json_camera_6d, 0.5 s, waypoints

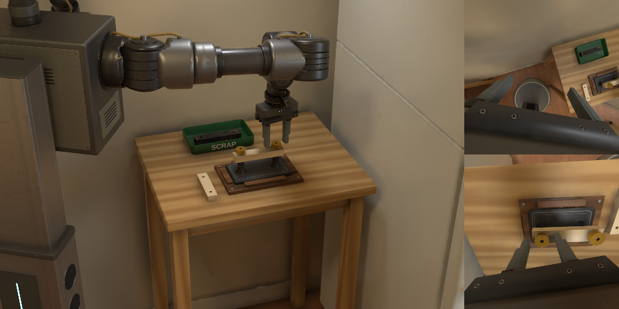R 124 -38 2091, 1 86 51, -89 24 -39, 49. L -404 -272 1972, 9 64 76, 98 10 -19, 110. Base. Camera 1930, -1 -86 -51
{"right": {"position": [0.124, -0.038, 2.091], "rotation": [0.463, 0.447, -0.766, -0.886, 0.244, -0.393], "gripper": 0.049}, "left": {"position": [-0.404, -0.272, 1.972], "rotation": [0.202, -0.762, 0.616, 0.976, 0.101, -0.194], "gripper": 0.110}, "base": [0.000, 0.000, 0.000]}

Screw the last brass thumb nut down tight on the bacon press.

{"right": {"position": [0.123, -0.106, 2.050], "rotation": [0.458, 0.450, -0.767, -0.889, 0.242, -0.389], "gripper": 0.087}, "left": {"position": [-0.404, -0.272, 1.972], "rotation": [0.202, -0.762, 0.615, 0.976, 0.101, -0.195], "gripper": 0.110}, "base": [0.000, 0.000, 0.000]}
